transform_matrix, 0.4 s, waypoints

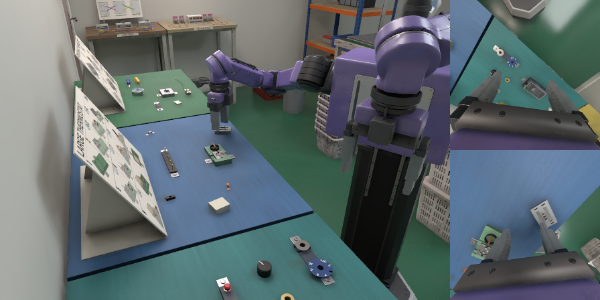R 235 -511 912, 1 1 -100, -97 -24 -1, 60. L 539 101 1099, 0 0 -100, 0 100 0, 94. Camera 1083 216 1426, -67 -56 -49, -63 77 -2
right matrix: 0.236 -0.972 0.009 0.235 -0.972 -0.236 0.007 -0.511 -0.005 -0.010 -1.000 0.912; gripper: 0.060
left matrix: -1.000 0.000 0.000 0.539 0.000 1.000 0.000 0.101 0.000 0.000 -1.000 1.099; gripper: 0.094

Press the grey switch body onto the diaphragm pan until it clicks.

right matrix: 0.574 -0.819 -0.001 0.192 -0.819 -0.574 0.003 -0.534 -0.003 -0.001 -1.000 0.900
left matrix: -1.000 -0.001 0.001 0.540 -0.001 1.000 0.000 0.101 -0.001 0.000 -1.000 1.099
